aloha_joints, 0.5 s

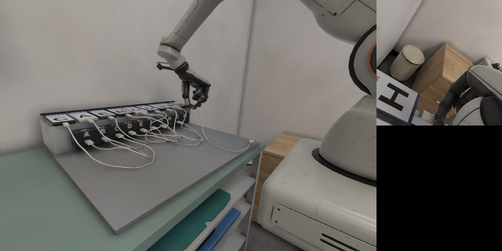R joints 10 40 83 -67 82 86, 648 -248 97, -10 -4 -99, -18 -98 5, 0, tips 24 57 156, 27 74 157, 9 64 89, -14 61 79, -32 59 72. Torso joints 507. Base. Camera 123 427 254, 62 -74 -27, -76 -65 5
[0.168, 0.700, 1.446, -1.167, 1.438, 1.501, 0.00, 0.024, 0.057, 0.156, 0.027, 0.074, 0.157, 0.009, 0.064, 0.089, -0.014, 0.061, 0.079, -0.032, 0.059, 0.072, 0.507, 0.000, 0.000, 0.000]

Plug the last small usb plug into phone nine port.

[0.166, 0.715, 1.416, -1.168, 1.454, 1.484, 0.00, 0.026, 0.068, 0.150, 0.029, 0.065, 0.152, 0.009, 0.064, 0.089, -0.015, 0.061, 0.078, -0.031, 0.059, 0.072, 0.507, 0.000, 0.000, 0.000]
